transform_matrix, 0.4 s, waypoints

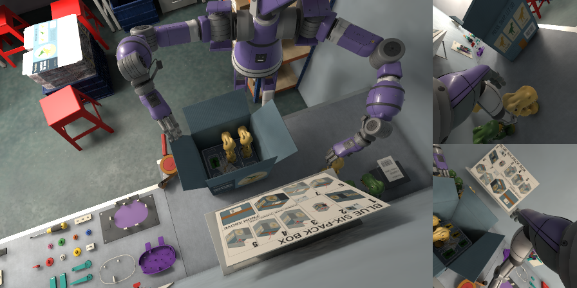R 469 -372 1315, 17 0 -99, 81 57 14, 96, tips 15 -36 106, 21 130 107, 4 130 109, -13 131 104. L 520 327 1014, 22 15 -96, -20 97 10, 77, tips 15 -1 125, 21 -93 125, 4 -93 126, -13 -94 122. Base. Camera 839 -136 2097, -34 -7 -94, -1 100 -8
right matrix: -0.565 0.807 0.170 0.469 0.819 0.573 0.001 -0.372 -0.097 0.140 -0.985 1.315; gripper: 0.096; thumb: 0.015 -0.036 0.106; index: 0.021 0.130 0.107; middle: 0.004 0.130 0.109; ring: -0.013 0.131 0.104
left matrix: -0.954 -0.204 0.220 0.520 -0.175 0.974 0.146 0.327 -0.244 0.100 -0.965 1.014; gripper: 0.077; thumb: 0.015 -0.001 0.125; index: 0.021 -0.093 0.125; middle: 0.004 -0.093 0.126; ring: -0.013 -0.094 0.122
base: 0.000 0.000 0.000

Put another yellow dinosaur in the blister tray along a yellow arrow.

right matrix: -0.565 0.807 0.170 0.468 0.820 0.573 0.001 -0.372 -0.097 0.140 -0.985 1.315; thumb: 0.015 -0.036 0.107; middle: 0.003 0.130 0.108
left matrix: -0.953 -0.205 0.224 0.528 -0.175 0.974 0.147 0.333 -0.248 0.101 -0.963 0.978; gripper: 0.078; middle: 0.004 -0.094 0.126
